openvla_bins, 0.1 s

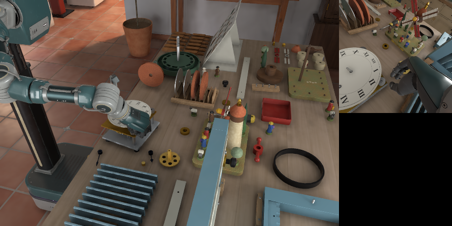R -118 62 1054, -17 57 80, 98 6 17, 13, tips 15 33 124, 24 61 126, 6 61 126, -10 40 66, -21 39 59. Base. Camera 1622, -2 -79 -62

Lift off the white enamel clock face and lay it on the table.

121 127 128 138 140 153 33 128 128 128 128 128 128 128 128 128 128 128 128 128 128 128 128 128 128
